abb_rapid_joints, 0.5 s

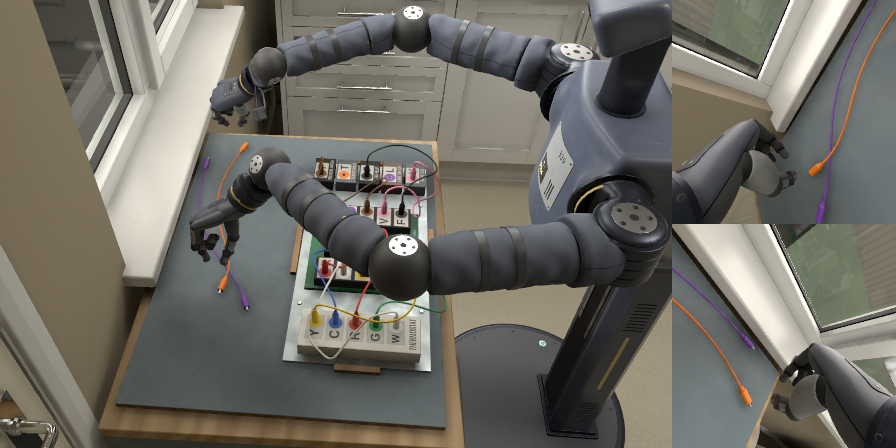R joints 94 26 -104 51 65 -57 26, 772 -295 90, 2 -37 -93, 100 7 0, 9, tips 15 30 124, 15 64 125, 6 44 75, -10 40 66, -22 39 60. L joints 90 16 -93 64 51 -72 40, 725 122 90, 5 37 -93, -99 14 0, 9, tips 15 -30 124, 15 -63 125, 6 -43 74, -10 -40 66, -22 -39 60. Torso joints 627. Base. Camera 445 889 977, 5 -70 -71, -100 -8 1
T_ROB_R: MoveAbsJ [93.9,25.8,-104.3,51.1,64.9,-56.6,26.2], vmax, fine, tool0;
T_ROB_R: g_MoveTo 9.0;
T_ROB_R: Set_thumb [15.2,29.7,124.5];
T_ROB_R: Set_index [15.1,63.7,125.2];
T_ROB_R: Set_middle [6.3,43.7,74.6];
T_ROB_R: Set_ring [-9.8,40.5,65.8];
T_ROB_R: Set_little [-21.6,39.0,59.8];
T_ROB_L: MoveAbsJ [89.6,15.9,-93.2,64.0,51.0,-72.0,40.2], vmax, fine, tool0;
T_ROB_L: g_MoveTo 8.7;
T_ROB_L: Set_thumb [14.8,-29.7,124.5];
T_ROB_L: Set_index [15.2,-63.2,124.9];
T_ROB_L: Set_middle [6.4,-43.5,74.0];
T_ROB_L: Set_ring [-9.8,-39.9,66.2];
T_ROB_L: Set_little [-21.5,-38.9,59.7];
Set_torso [627.0];
Set_base [0.0,0.0,0.0];

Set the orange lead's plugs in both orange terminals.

T_ROB_R: MoveAbsJ [93.6,23.1,-108.5,52.9,57.2,-60.0,32.1], vmax, fine, tool0;
T_ROB_R: Set_thumb [15.3,30.2,124.3];
T_ROB_R: Set_index [14.9,64.3,125.3];
T_ROB_R: Set_middle [6.2,43.6,74.6];
T_ROB_R: Set_ring [-9.9,40.7,65.7];
T_ROB_R: Set_little [-21.4,39.0,59.9];
T_ROB_L: MoveAbsJ [89.2,12.3,-97.3,63.1,45.8,-75.4,41.2], vmax, fine, tool0;
T_ROB_L: Set_thumb [14.6,-29.8,123.9];
T_ROB_L: Set_index [15.0,-63.8,124.9];
T_ROB_L: Set_middle [6.3,-43.3,74.0];
T_ROB_L: Set_ring [-9.8,-40.0,65.7];
T_ROB_L: Set_little [-21.2,-39.0,59.2];
